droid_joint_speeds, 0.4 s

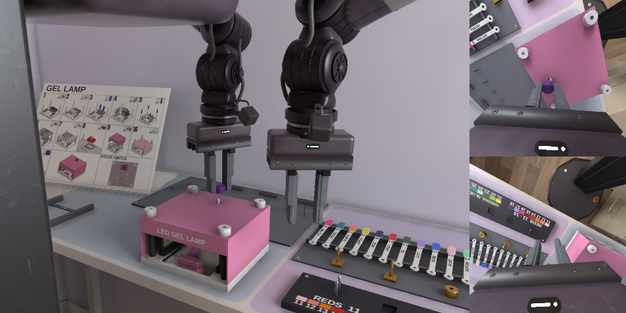R joints 82 35 -118 127 -66 -25 137, 275 -119 143, 0 1 -100, -65 76 0, 27. L joints 83 29 -119 113 -62 -18 -118, 336 98 122, 0 0 -100, -94 34 0, 23. Torso joints 862. Base. Camera -205 -376 375, 75 61 -27, 63 -78 1

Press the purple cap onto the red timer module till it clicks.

[0.00, 0.00, 0.00, 0.00, 0.00, 0.00, 0.00, 0.75, -0.02, -0.03, 0.00, 0.03, -0.01, -0.03, 0.06, 1.00, 0.000, 0.000, 0.000, 0.000]
